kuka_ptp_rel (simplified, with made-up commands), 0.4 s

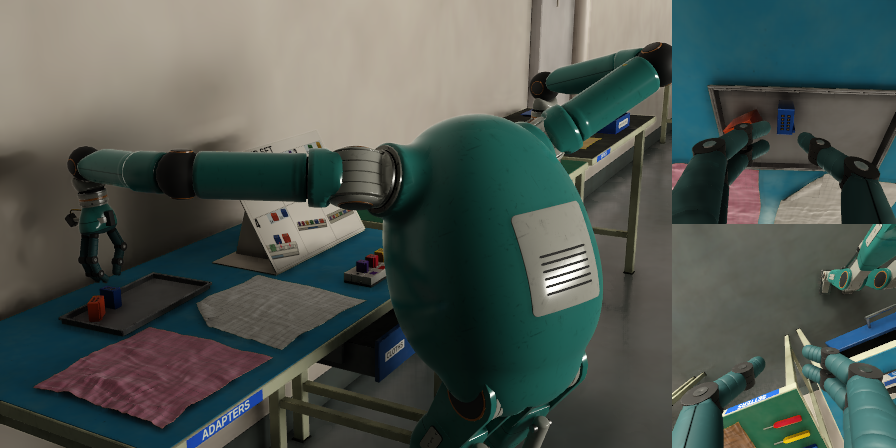R joints 83 142 -71 131 116 -74 -81, 249 -472 980, -1 0 -100, -2 100 0, 40, tips 0 -29 145, 12 28 146, -12 28 146. L joints 89 75 -69 45 -81 94 -73, 543 543 885, -12 -6 -99, 44 -90 0, 30, tips 0 24 146, 12 -23 147, -12 -23 147. Torso joints 424. Base. Camera -1154 1160 1481, 78 -56 -28, -59 -81 -2

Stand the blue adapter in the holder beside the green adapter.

R: GRIP(39.9)
L: PTP_REL {A1 -0.09, A2 -2.49, A3 -0.27, A4 -3.90, A5 -0.49, A6 -0.67, A7 -1.70}
L: GRIP(29.5)
